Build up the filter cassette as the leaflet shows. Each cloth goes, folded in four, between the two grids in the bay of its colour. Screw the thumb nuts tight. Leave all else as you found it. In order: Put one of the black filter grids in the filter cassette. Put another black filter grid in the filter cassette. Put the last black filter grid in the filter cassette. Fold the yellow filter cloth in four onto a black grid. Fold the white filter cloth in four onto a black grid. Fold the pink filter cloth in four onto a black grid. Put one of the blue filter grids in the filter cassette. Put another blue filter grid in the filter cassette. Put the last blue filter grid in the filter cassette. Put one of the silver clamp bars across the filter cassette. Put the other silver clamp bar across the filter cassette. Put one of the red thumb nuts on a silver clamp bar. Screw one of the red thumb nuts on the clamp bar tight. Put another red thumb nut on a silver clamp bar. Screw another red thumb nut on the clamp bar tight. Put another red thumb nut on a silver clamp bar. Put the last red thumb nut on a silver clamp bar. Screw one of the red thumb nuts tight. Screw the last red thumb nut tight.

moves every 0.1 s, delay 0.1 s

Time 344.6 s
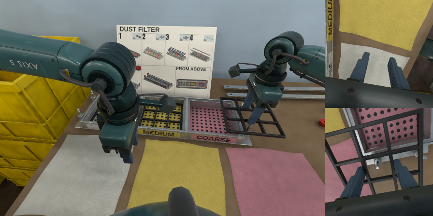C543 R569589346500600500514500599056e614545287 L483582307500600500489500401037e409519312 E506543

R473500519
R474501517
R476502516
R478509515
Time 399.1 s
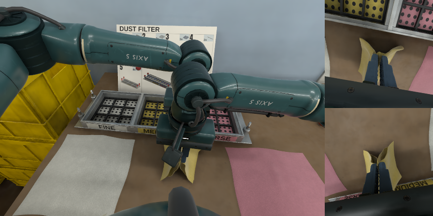C543 R514587306500600500401500516004e587543305 L517588330499600500599500484006e443522321 E506543

R499481501 L499481502e497489497
R498480502 L497481503
R497481504e497484501 L497480504
R497484505e499479500 L497484504
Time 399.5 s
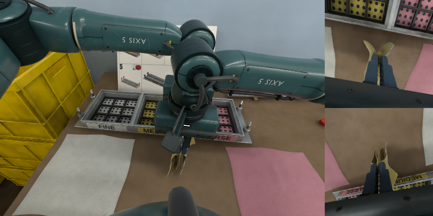C543 R513579307500600500401500516004e587537306 L516580331500600500599500484006e442518321 E506543

R497485505 L497485505
R497488503 L497488504
R497492502 L497491503
R499495502 L498495502
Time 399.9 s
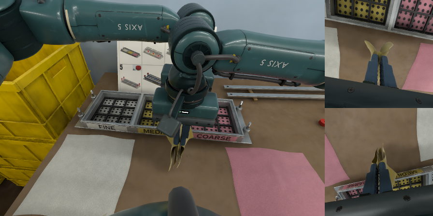C543 R512573308500600499401500516004e585531306 L515574333500600500599500484006e441515320 E506543

hold
R500499500
hold
hold
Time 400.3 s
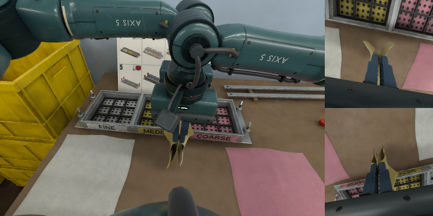C543 R512572309500600499401500516004e585531306 L515573333500600500599500484006e441515320 E506543

hold
hold
hold
hold
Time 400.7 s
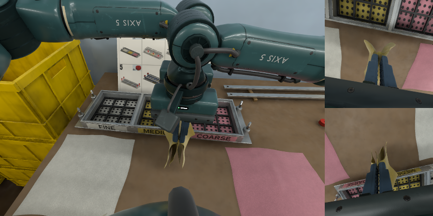C543 R512572309500600499401500516004e585531306 L515573333500600500599500484006e441515320 E506543

hold
hold
hold
hold
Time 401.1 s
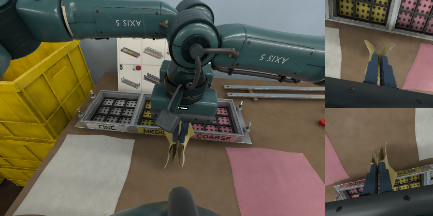C543 R512572309500600499401500516004e585531306 L515573333500600500599500484006e441515320 E506543

hold
hold
hold
hold
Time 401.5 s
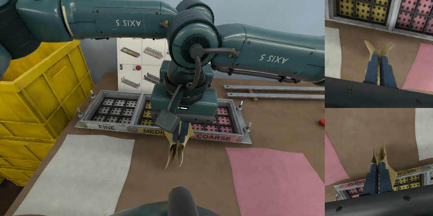C543 R512572309500600499401500516004e585531306 L515573333500600500599500484006e441515320 E506543

hold
hold
hold
hold
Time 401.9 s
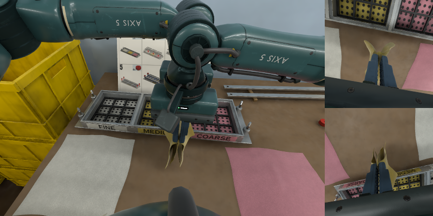C543 R512572309500600499401500516004e585531306 L515573333500600500599500484006e441515320 E506543

hold
R501500502501500500500 L501499501
R503500504 L503500503500500499500
R505500506501500498500 L505500507500500498500
R507500509501500497500 L507500510500500497500
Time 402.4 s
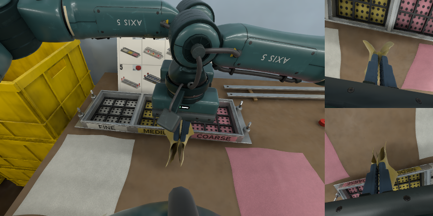C543 R513572310501600501401501516004e586531306 L516573334501600500599499484006e442516320 E506543

R510500513501500496500e505489497 L509500513499500497500
R512501516501500496500e505484496 L511500516499499496500
R513500518501500496500e503489497 L512501517499499496500
R513500518502499495500e503494498 L512500518500499495500
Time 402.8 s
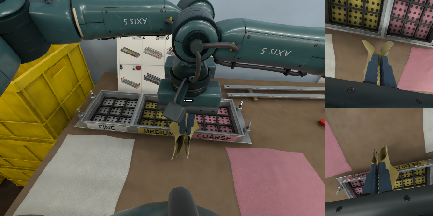C543 R517572316507600502401506516004e587526304 L520573341506600499599494485006e445518321 E506543

R513500519502499495500 L511501518500500495500
R511500518502500495500 L511500518500500495500
R511500518502500495500e501491498 L511500519500499496500
R511500519502499495500e500485497 L511500519499499496500
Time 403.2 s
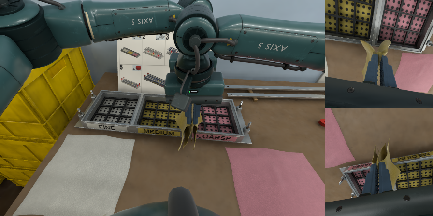C543 R523572324514599505402513516004e587524304 L525573348513599498598487486006e448520321 E506543

R511500519502499496500e499488498 L511501518499499495500
R510500519501500496500 L510501518500499495500
R510501519501500495500 L510501519500500495500
R510501519502500494500 L510501520500500495500
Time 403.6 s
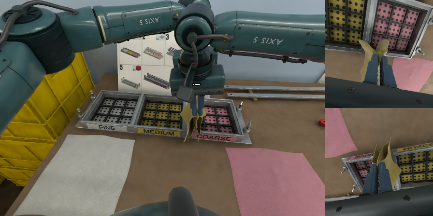C543 R527573332520598506403519515004e586521304 L529574356519598497597481486006e453524321 E506543

R510502521503500494500 L510502521499500495500
R511503522502501494500 L511503522499500494500
R510505523502501494500 L511505522500500494500
R509506522502501494500 L510506521500499494500
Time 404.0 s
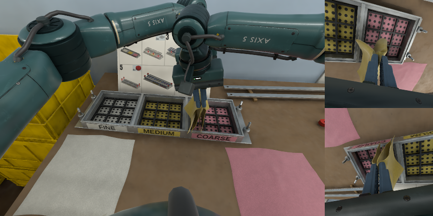C543 R531573340528596508405526517004e584521304 L533575364526596496596474487006e458526321 E506543

R508507519502501494500 L509506519500499495500
R506508515502500494500 L507507516500500495500
R502509511501500496500 L502509511500500495500
R496510508501500497500 L497511508500500496500
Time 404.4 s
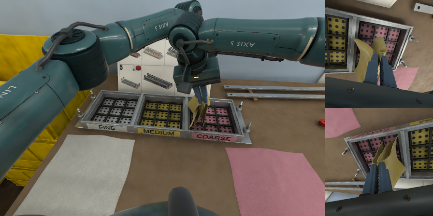C543 R534577347536593510408533518004e580522306 L536578371533594495593467487006e465530320 E506543

R489512506501501498500 L489512507
R484513505 L484513505500500499500
R482512504500500499500 L481512504
R481510503 L482510503500500499500
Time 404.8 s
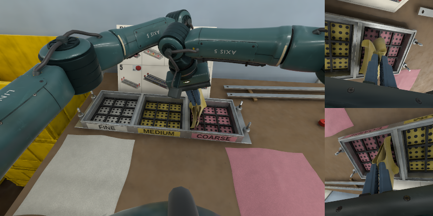C543 R529582350538592510409536519004e572525308 L530583374536593495592464487006e459534322 E506543

R481508502 L482507503
R481507502 L481507503
R480506502 L480506503
R480505502 L480505502
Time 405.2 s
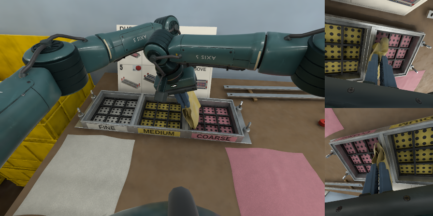C543 R520585351539592510409536519004e564527310 L522587375537593495592463487006e451536323 E506543

R483503502 L483503502
R486501501 L486501502
R491500501 L491500501
R494500500 L494500500
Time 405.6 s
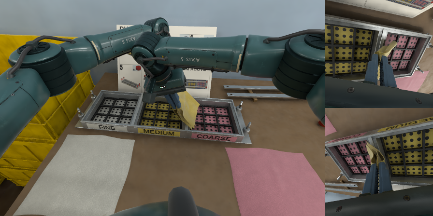C543 R514586352539592511409536519004e558528310 L516587376537593495592463487006e446537323 E506543

R497500500 L497500500
hold
hold
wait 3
R498500501 L498500501
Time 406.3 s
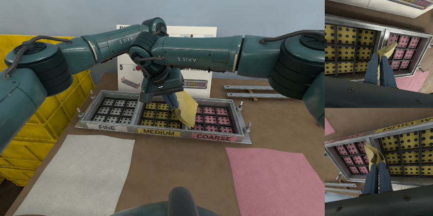C543 R514586352538592511409536519004e557528310 L515587376536593495592463487006e445537323 E506543

R496501501 L496500501
R495501501 L495501502
R494501501 L495501502
R494501502 L494501502
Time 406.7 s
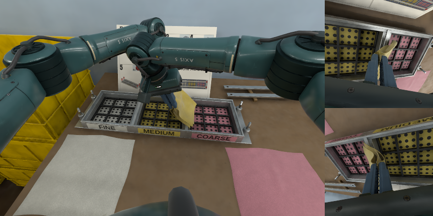C543 R512586353538592511409536519004e555529310 L514588377536593495592463487006e444537323 E506543

R494501502 L494501502
R495501502 L495501502
R495501502 L495501502500500501500
R495501501500500501500 L494501502
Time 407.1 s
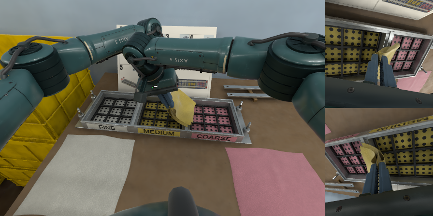C543 R510587354538592511409536519004e553529310 L512588377536593495592463487006e443537323 E506543

R494501501 L494501502
R494501502 L494501501
R494502502 L495502501
R495502501 L495502502
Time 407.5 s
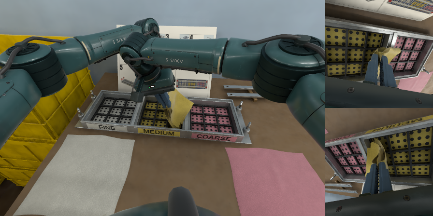C543 R507587354538592511408535519004e551530310 L509588378536593495592464487006e442537323 E506543

R495502501 L495502502
R494502502 L494502502
R494502502 L495502501
R495502501 L495503501
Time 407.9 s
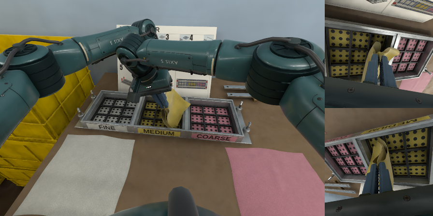C543 R505588355538592510408535519004e547531310 L507589379536593495592464487006e440538323 E506543

R495503501 L495503502500500501500
R495503501 L494503502
R495503501500500501500 L495502501
R495502501 L495502501
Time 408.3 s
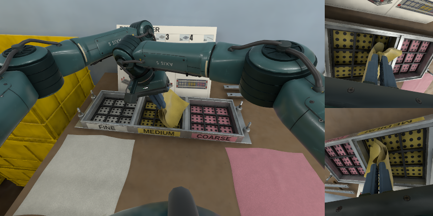C543 R503589355537592511408535519004e545532309 L504591379535594495593465487006e439538323 E506543

R494503501 L495503501
R494503501 L495503501
R495503501 L495503501
R496503501 L496503501500500501500
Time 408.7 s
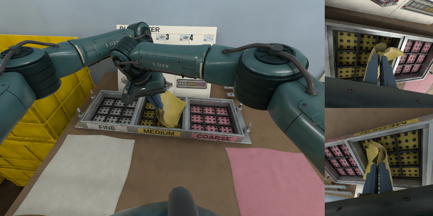C543 R500591356537592511408535519004e542533309 L502592380535594495593465487006e438539323 E506543

R496504501501500501500 L496504501
R496504501 L496504501
R496504500500499501500 L495504501
R495504500 L495504501
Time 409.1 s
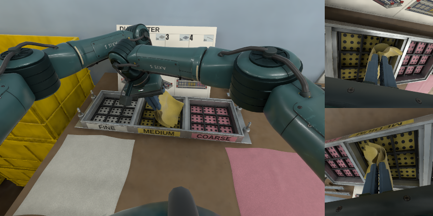C543 R499592356536593511408534518004e541534309 L500593380534594495593466487006e437539323 E506543

R496505501 L496505501500500501500
R496505501 L497505501
R496505500500500501500 L497505501501500501500
R497505500 L497505501
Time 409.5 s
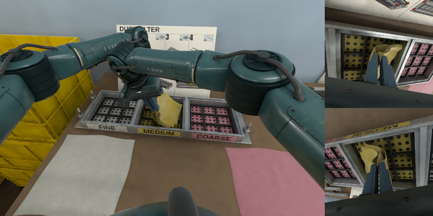C543 R497594357535593511407533518004e539535308 L499595381533594495593467487006e436540323 E506543

R497505500 L497505501
R497505501 L497505500500500501500
R497505501500500501500 L496505501
R497505500 L497505501
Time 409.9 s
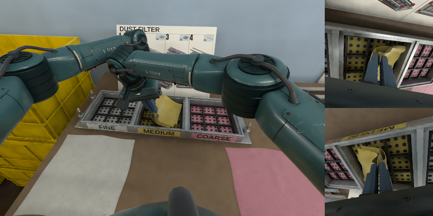C543 R496596357534593511407532518004e538536308 L497597381532595496594468487006e436541323 E506543

R497505500 L497505500
R496505500 L497505500500500501500
R496505500500500501500 L497505501
R497505500 L498505501
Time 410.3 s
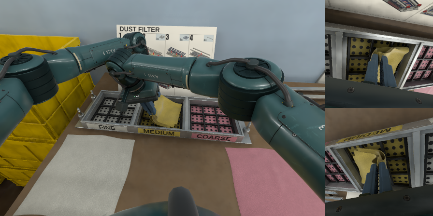C543 R494599357534594511407531518004e536538308 L496600381531595495594469487006e435542322 E506543

R497505501500500501500 L497505501500500501500
R497505500 L496506500
R497505500500500501500 L497506500500500501500
R497506500 L497505501
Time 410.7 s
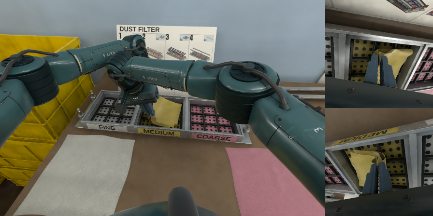C543 R493601357532594511406530518004e535539307 L495602381530595495594470487006e435543322 E506543

R497506500501500502500 L497505501501500501500
R497505500 L497505501
R497505501500499501500 L497505500500499502500
R496505500500499501500 L497505500
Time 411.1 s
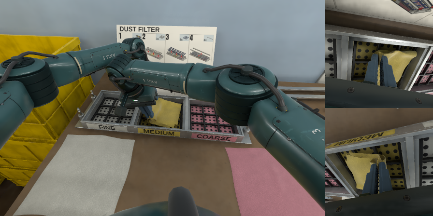C543 R492603357531594512406528518004e535540307 L494604381528596496595471487006e435543322 E506543

R497505500500500502500 L497506501500500502500
R498505500 L497506501
R497506500500500501500 L498506500
R497506500500499501500 L498505500501500501500
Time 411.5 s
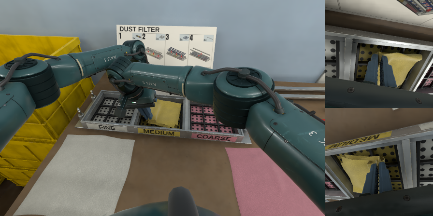C543 R491605357529595512405527518004e535541307 L492606381527596496595473487006e435544322 E506543

R498505501 L498504500
R499503501500500501500 L498503501500500501500
R499502500
L500501500
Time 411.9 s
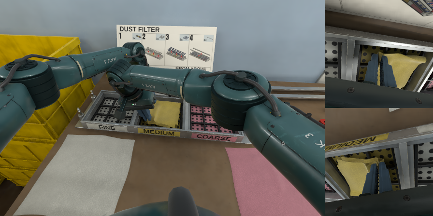C543 R490607358528595513405525517004e534542307 L492608382525597496596474487006e435545322 E506543

hold
hold
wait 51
R500500500500500500504 L500500500500500500505
hold
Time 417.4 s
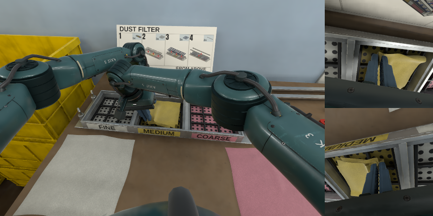C543 R490607358528595513405525517006e534543307 L492608382525597496596474487007e435545322 E506543

R499499500500500500509 L499500500500500500507
hold
R498498500500500500507 L499499500500500500508
R497496500 L497496501
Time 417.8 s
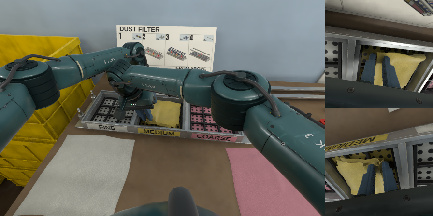C543 R490607358528595513405525517021e534542307 L491608382525597496596474487022e435545322 E506543

R496493500 L496492501
R496491500500500501500 L496490501500500501500
R497489501500500502500 L497489500500500502500
R499489501500500502500 L498489500500500502500
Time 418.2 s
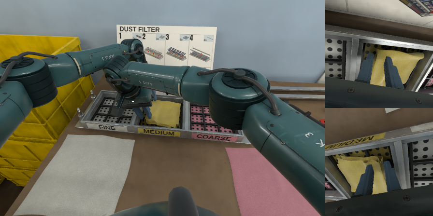C543 R488604358527596513405524517021e533541306 L490605382525597496596475487022e434543322 E506543

R499489500500499502503 L498489500501500502503
R499489500501499502500 L499489500501500503500
R499488500501500503500 L499489500500500503500
R500489500500500503500 L500489501500500503500
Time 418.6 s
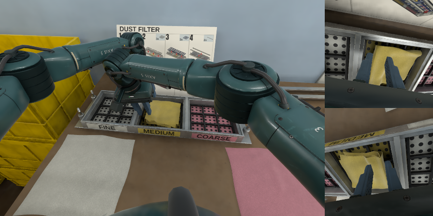C543 R488598358523596514404521517024e536538308 L489599382521598497597479487025e435540322 E506543

R500489500500500503504 L500489501500500503503
R500489499500499503500 L500489501500500503500
R500489498500499503500 L500490501500500503500
R500491498500500502500 L501491502
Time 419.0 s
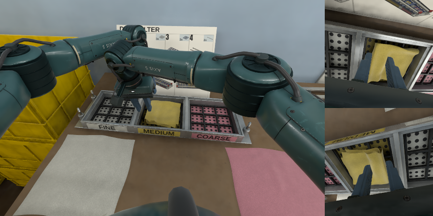C543 R488593357519597514403516516028e540535308 L489595382516599497598483487028e437537323 E506543

R500493499500500502500 L501492502501500502500
R500495499 L500495501
L500497500
R500499500
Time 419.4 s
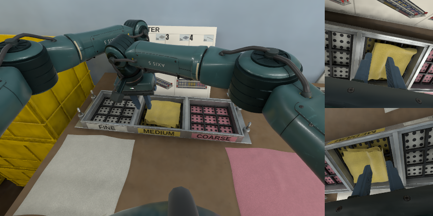C543 R488591357517598514402515516028e541534309 L489592383515599498598485487028e438535323 E506543

hold
hold
hold
B500502500
B500508500
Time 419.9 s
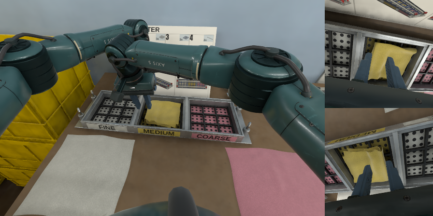C543 R488591357517598514402515516028e541534309 L489592383515599498598485487028e438535323 E506543

B500516500
B501522500
B501522500
B500517500
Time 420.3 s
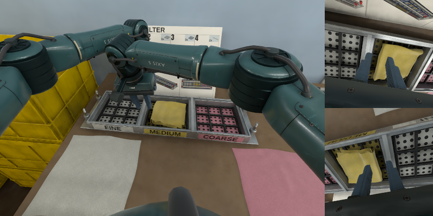C543 R488591357517598514402515516028e541534309 L490592383515599498598485487028e438535323 E506543

L501500500
hold
hold
hold
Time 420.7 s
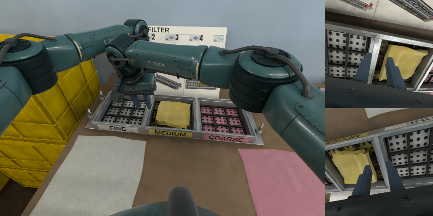C543 R488591357517598514402515516028e541534309 L490592383515599498598485487028e438535323 E506543

hold
hold
hold
R501499497500501501500 L496499499500501500503
R502499493499503501503 L491498498500503501500
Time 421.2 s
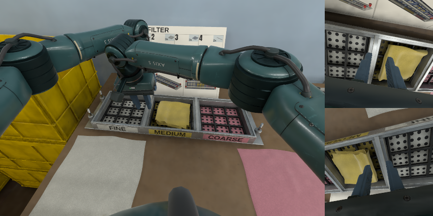C543 R488591357517598514402514516028e542534309 L489592383515599498598485486030e437535323 E506543

R504497486498506503500 L483496497501506502500
R505496479497508504500 L476495496501509503500
R507495473496511506500 L467493492501513503500
R508495468496513507500 L462492489502515504500
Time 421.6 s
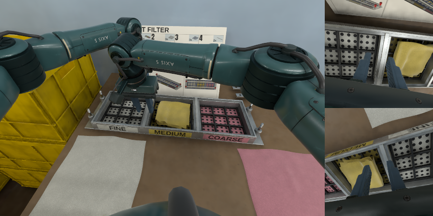C543 R490590348512599509404509527031e550533310 L480590381511599498596489474031e429533321 E506543

R507496467495514507500 L459493487502516504500
R505497468495515507503 L461494485502517504503
R502498471495515507500 L463495484501517505500
R499499474497516505500 L465496482501516505500
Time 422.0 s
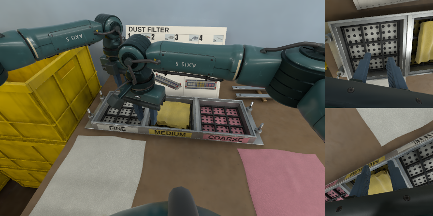C543 R492588335503600502411501546034e561534311 L463588375504600499587496451034e414531316 E506543

R498500478498517503500 L468498480501517504500
R497501480499517501500 L470499478501517502500
R497502481499517500500 L472501475500517501500
R497503482499517500503 L472502473500517501500
